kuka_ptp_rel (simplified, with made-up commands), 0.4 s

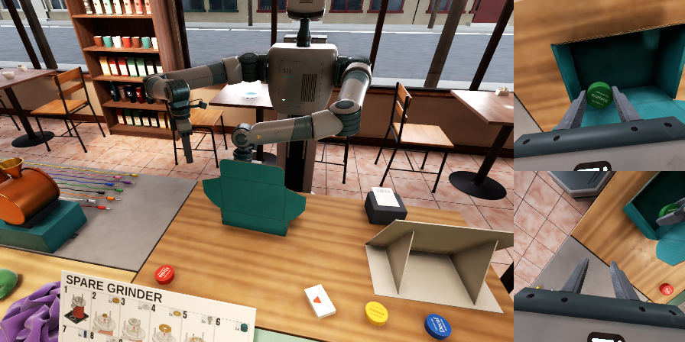R joints 75 64 -67 114 -92 101 -74, 530 -390 212, 0 0 -100, 85 53 0, 49. L joints 84 -5 -98 77 76 -80 80, 616 -155 90, 17 0 -99, 8 100 1, 56. Torso joints 674. Base. Camera 1375 62 756, -81 -17 -56, -20 98 -1

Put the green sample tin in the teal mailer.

R: PTP_REL {A1 -0.15, A2 0.01, A3 -0.07, A4 0.03, A5 -0.14, A6 -0.17, A7 -0.01}
L: PTP_REL {A1 -3.26, A2 -0.74, A3 -2.61, A4 -2.61, A5 -2.26, A6 3.28, A7 -0.36}
L: GRIP(46.4)
SET_torso({t1 1.7})
